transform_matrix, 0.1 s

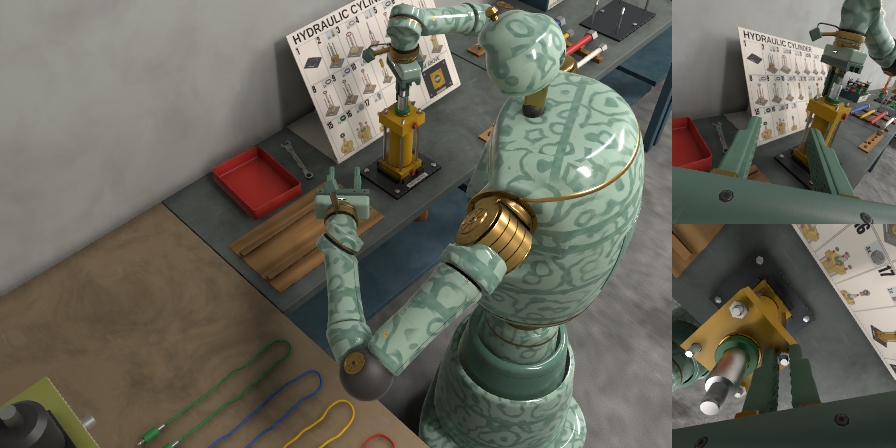R 420 -277 209, 0 0 -100, 65 -76 0, 12. L 434 52 235, 35 -94 -3, -94 -35 0, 44. Base. Camera -28 1064 1271, 30 -61 -73, -92 -40 -4
right matrix: 0.762 0.647 0.004 0.420 0.647 -0.762 0.000 -0.277 0.003 0.003 -1.000 0.209; gripper: 0.012
left matrix: 0.010 -0.936 0.353 0.434 -0.031 -0.353 -0.935 0.052 0.999 -0.001 -0.033 0.235; gripper: 0.044
base: 0.000 0.000 0.000

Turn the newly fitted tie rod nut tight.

right matrix: 0.790 0.614 0.004 0.421 0.614 -0.790 0.000 -0.277 0.003 0.002 -1.000 0.209; gripper: 0.027
left matrix: 0.010 -0.936 0.353 0.434 -0.031 -0.353 -0.935 0.052 0.999 -0.002 -0.033 0.235
